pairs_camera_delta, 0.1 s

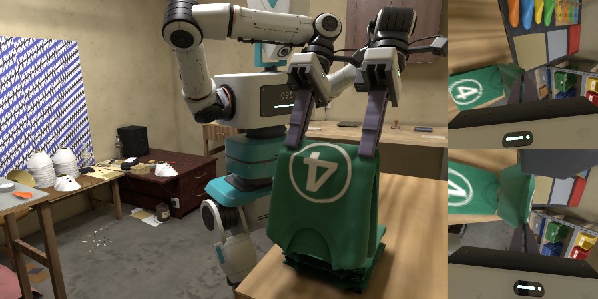R 138 -12 610, -29 93 -21, -52 -34 -78, 7. L 247 4 530, -29 93 -22, -52 -35 -78, 6. Base. Camera 1212, -4 -97 -24

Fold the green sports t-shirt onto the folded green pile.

R: position x=+0 y=+0 z=+0 rotation rx=-0.1 ry=-0.1 rz=+0.1 grip=-2 | L: position x=+0 y=+0 z=+0 rotation rx=-0.1 ry=-0.1 rz=+0.1 grip=-2 | base forward=+0 left=+0 turn_left=+0.0
